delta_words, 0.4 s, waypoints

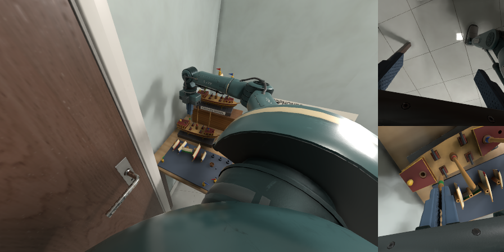R 4 416 591, 0 100 -1, 77 0 -63, 5. L -315 546 -375, 0 100 -2, 66 1 75, 110. Base. Head -49 41. Camera 622, 0 66 75, 100 0 0

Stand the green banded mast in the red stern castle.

R left 28 down 5 away 30 tipaway 0 close 5 L right 0 B500500500
